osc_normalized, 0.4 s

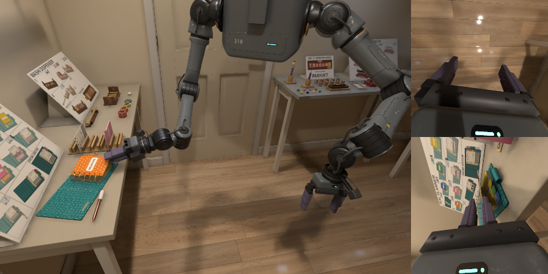R 588 -383 829, 67 -71 -19, -33 -6 -94, 16. L 413 355 746, 15 -5 -99, 42 -90 11, 94. Base. Camera 1033 215 1361, -76 -35 -55, -42 91 1

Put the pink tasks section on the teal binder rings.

[-0.158, 0.136, 0.053, -0.094, 0.023, 0.098, 0.66, 0.000, 0.000, 0.000, 0.000, 0.000, 0.000, -1.00, 0.000, 0.000, 0.000]
